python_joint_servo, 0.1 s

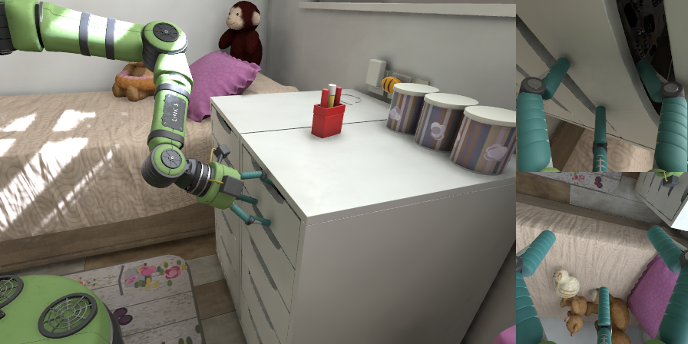R joints 138 -15 -112 38 -35 107 -127, 439 87 1023, 0 0 -100, 0 100 0, 102. L joints 81 49 -122 103 16 -85 38, 553 382 612, 61 61 -50, 35 35 87, 81. Torso joints 485. Camera 770 -134 982, -37 80 -47, 90 43 3
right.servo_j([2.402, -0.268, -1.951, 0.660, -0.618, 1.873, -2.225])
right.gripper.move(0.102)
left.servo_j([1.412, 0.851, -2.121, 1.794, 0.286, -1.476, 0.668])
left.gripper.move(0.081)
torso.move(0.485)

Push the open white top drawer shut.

right.servo_j([2.394, -0.284, -1.955, 0.629, -0.620, 1.885, -2.234])
left.servo_j([1.402, 0.848, -2.124, 1.771, 0.283, -1.458, 0.669])
left.gripper.move(0.080)
